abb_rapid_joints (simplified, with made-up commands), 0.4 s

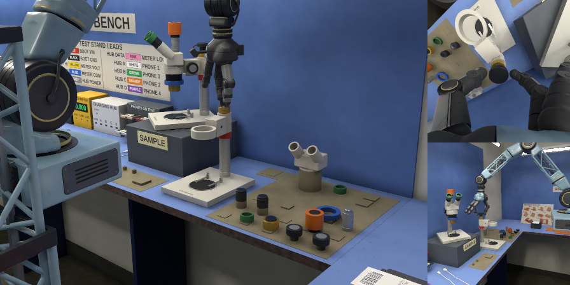R joints 7 32 11 97 -6 50 -43, 753 22 286, 3 2 -100, 65 76 4, 48, tips 0 -37 176, 30 122 159, 0 34 178, -30 124 157. Torso joints 624. Base. Camera -526 -855 599, 78 56 -29, 58 -82 -2
MoveAbsJ [6.6,31.8,10.8,97.2,-6.1,49.6,-42.8], v10, fine, tool0;
g_MoveTo 48.1;
Set_thumb [0.0,-37.1,175.7];
Set_index [30.3,122.2,159.2];
Set_middle [0.0,34.3,178.2];
Set_ring [-30.3,124.5,156.9];
Set_torso [624.4];
Set_base [0.0,0.0,0.0];

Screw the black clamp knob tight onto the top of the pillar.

MoveAbsJ [13.9,33.4,20.6,96.2,-12.1,52.0,-82.3], v100, fine, tool0;
g_MoveTo 47.9;
Set_thumb [0.0,-37.4,176.1];
Set_index [30.3,125.4,156.1];
Set_middle [0.0,34.5,178.1];
Set_ring [-30.3,124.3,157.1];
